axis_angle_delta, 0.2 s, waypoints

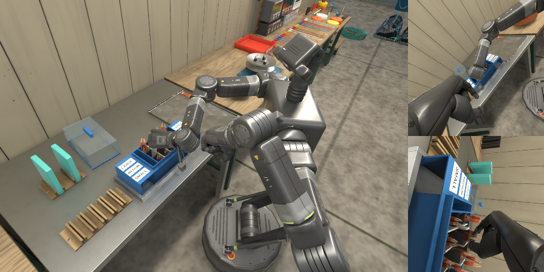R 513 56 1014, 21 -74 -64, 97 25 3, 4, tips 16 33 124, 16 59 126, 7 44 68, -10 42 60, -22 41 54. L 261 303 1236, 0 0 -100, -65 76 0, 9, tips 15 -30 124, 16 -65 126, 6 -43 74, -10 -40 66, -21 -40 59. Base. Camera 300 783 1753, 2 -73 -68, -99 -9 7

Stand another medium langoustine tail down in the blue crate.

right position: 0.1 0.1 -0.4; gripper: 0.0; thumb: 0.0 0.4 -0.1; index: 0.1 -0.5 -0.1; middle: 0.0 0.0 0.0; little: 0.0 0.1 0.0
left rotation: 0.59 -0.81 0.03 0.1; gripper: 0.9; thumb: 0.0 0.0 0.0; index: 0.1 0.0 0.0; middle: 0.0 0.0 0.0; ring: 0.0 -0.1 -0.1; little: 0.0 0.0 -0.1
base: 0.0 0.0 0.0
